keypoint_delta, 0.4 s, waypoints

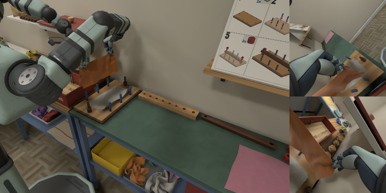R -190 446 1042, 0 100 1, -84 -1 55, 0, tips 12 36 105, 18 45 106, 2 41 105, -11 38 102. L -301 446 872, 0 100 0, -84 0 55, 0, tips 13 -33 105, 19 -41 105, 4 -40 106, -11 -39 102. Base. Camera 694, 1 58 81, 100 -2 0

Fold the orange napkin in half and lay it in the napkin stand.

R501500500503500498495500502t504532485i498480491m502492496r500500500 L500500500500500499500500499t503473487i497514494m500509495r500500500 B500500500
